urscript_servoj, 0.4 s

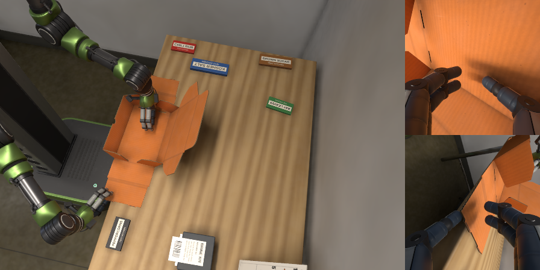R joints 39 -2 77 21 -82 -113, 403 -284 10, 31 83 -47, 16 44 88, 33, tips 0 -24 145, 12 26 147, -12 26 147. L joints -18 1 85 -7 -81 -67, 485 34 30, 16 -57 -81, 2 82 -57, 30, tips 0 23 144, 12 -24 147, -12 -24 147. Torso joints 719. Base. Camera 783 -508 1200, -7 42 -91, 98 21 2
servoj([0.6826, -0.0416, 1.3412, 0.3702, -1.4343, -1.9701]) # right
rq_move(189) # right
set_thumb([0.000, -0.024, 0.145]) # right
set_index([0.012, 0.026, 0.147]) # right
set_middle([-0.012, 0.026, 0.147]) # right
servoj([-0.3054, 0.0232, 1.4901, -0.1270, -1.4086, -1.1684]) # left
rq_move(194) # left
set_thumb([0.000, 0.023, 0.144]) # left
set_index([0.012, -0.024, 0.147]) # left
set_middle([-0.012, -0.024, 0.147]) # left
set_torso([0.719])
set_base([0.000, 0.000, 0.0000])

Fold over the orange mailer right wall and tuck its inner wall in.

servoj([0.6558, -0.0603, 1.3650, 0.3727, -1.4300, -1.9422]) # right
rq_move(195) # right
set_index([0.012, 0.023, 0.147]) # right
set_middle([-0.012, 0.023, 0.147]) # right
servoj([-0.3003, 0.0255, 1.4562, -0.1242, -1.3820, -1.1710]) # left
rq_move(122) # left
set_thumb([0.000, 0.058, 0.146]) # left
set_index([0.012, -0.025, 0.147]) # left
set_middle([-0.012, -0.025, 0.147]) # left
set_torso([0.718])
set_base([0.000, 0.000, 0.0001])
